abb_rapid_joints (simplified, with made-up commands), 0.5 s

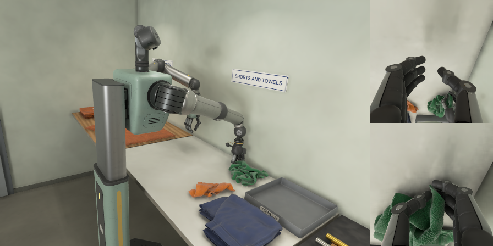R joints 75 -6 -117 20 -67 17 111, 665 -104 15, 0 -1 -100, 98 21 0, 1, tips 0 -7 140, 23 10 144, 0 12 144, -23 10 144. L joints 108 35 -119 104 -68 9 -23, 524 198 192, 1 1 -100, 100 0 1, 25, tips 0 23 145, 23 -21 146, 0 -20 147, -23 -21 147. Torso joints 807. Base. Camera -425 -1058 722, 55 78 -30, 83 -56 5
T_ROB_R: MoveAbsJ [75.3,-6.1,-116.7,19.8,-66.9,17.1,110.8], v10, fine, tool0;
T_ROB_R: g_MoveTo 1.3;
T_ROB_R: Set_thumb [0.0,-7.5,139.9];
T_ROB_R: Set_index [23.0,10.2,143.7];
T_ROB_R: Set_middle [0.0,11.5,144.3];
T_ROB_R: Set_ring [-23.0,9.8,143.9];
T_ROB_L: MoveAbsJ [108.2,34.9,-119.4,104.4,-68.5,8.9,-22.7], v10, fine, tool0;
T_ROB_L: g_MoveTo 25.3;
T_ROB_L: Set_thumb [0.0,22.5,145.2];
T_ROB_L: Set_index [23.0,-20.9,146.5];
T_ROB_L: Set_middle [0.0,-20.4,146.6];
T_ROB_L: Set_ring [-23.0,-20.7,146.9];
Set_torso [806.8];
Set_base [0.0,0.0,0.0];

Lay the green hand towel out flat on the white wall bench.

T_ROB_R: MoveAbsJ [74.9,-7.8,-121.5,17.0,-65.5,21.9,111.7], v40, fine, tool0;
T_ROB_R: g_MoveTo 0.0;
T_ROB_R: Set_thumb [0.0,0.0,137.7];
T_ROB_R: Set_index [23.0,5.3,143.2];
T_ROB_R: Set_middle [0.0,4.6,143.4];
T_ROB_R: Set_ring [-23.0,5.6,143.6];
T_ROB_L: MoveAbsJ [108.1,34.7,-119.4,104.1,-68.4,9.0,-22.9], v10, fine, tool0;
T_ROB_L: g_MoveTo 25.6;
T_ROB_L: Set_thumb [0.0,22.5,145.5];
T_ROB_L: Set_index [23.0,-20.6,146.8];
T_ROB_L: Set_middle [0.0,-20.8,146.7];
T_ROB_L: Set_ring [-23.0,-21.5,147.2];
Set_base [-0.2,-0.2,0.0];
